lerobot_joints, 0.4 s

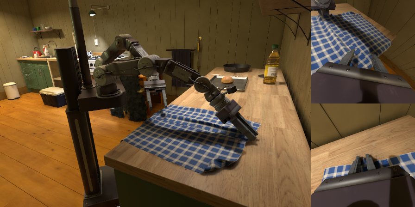R joints 46 71 42 -21 17 25, 544 -733 929, 45 -63 -63, -81 -59 0, 22. L joints -57 51 79 84 32 -109, 279 -408 969, -11 -80 -59, -99 14 0, 62. Torso joints 639. Camera 52 -1214 1297, 24 90 -35, 96 -28 -5
{"right_j1.pos": 46.2, "right_j2.pos": 71.3, "right_j3.pos": 42.1, "right_j4.pos": -21.1, "right_j5.pos": 17.2, "right_j6.pos": 25.0, "right_grip.pos": 20, "left_j1.pos": -57.3, "left_j2.pos": 50.8, "left_j3.pos": 79.2, "left_j4.pos": 83.7, "left_j5.pos": 31.9, "left_j6.pos": -109.5, "left_grip.pos": 56, "t1.pos": 638.5}

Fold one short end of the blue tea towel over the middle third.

{"right_j1.pos": 46.7, "right_j2.pos": 70.7, "right_j3.pos": 43.5, "right_j4.pos": -21.2, "right_j5.pos": 16.1, "right_j6.pos": 24.8, "right_grip.pos": 14, "left_j1.pos": -57.3, "left_j2.pos": 50.8, "left_j3.pos": 79.1, "left_j4.pos": 83.7, "left_j5.pos": 31.9, "left_j6.pos": -109.4, "left_grip.pos": 56, "t1.pos": 638.5}
